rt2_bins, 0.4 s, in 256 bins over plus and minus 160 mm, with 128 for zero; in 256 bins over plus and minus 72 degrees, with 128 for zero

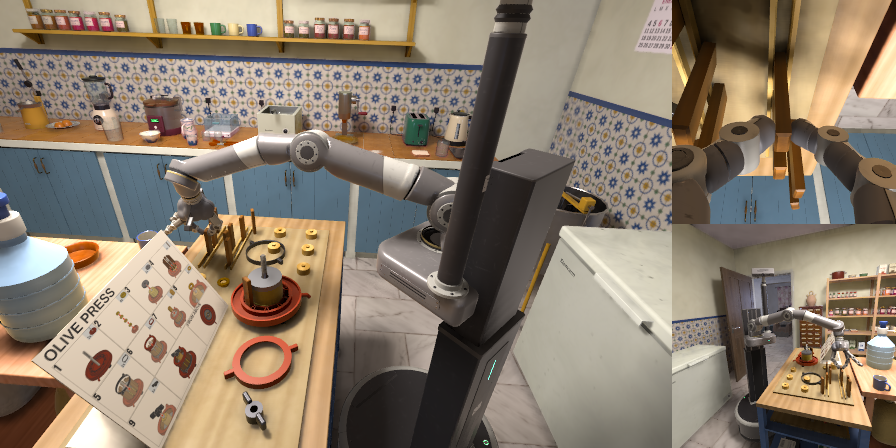R 738 423 124, 34 -21 -92, 65 76 7, 8, tips 0 -18 176, 30 124 158, 0 14 178, -30 121 160. Base. Camera -355 738 758, 66 -56 -49, -63 -77 3

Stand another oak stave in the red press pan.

0 123 128 147 128 128 128 255 128 136 125 128 120 134 128 119 123 128 119 135 128 128 128
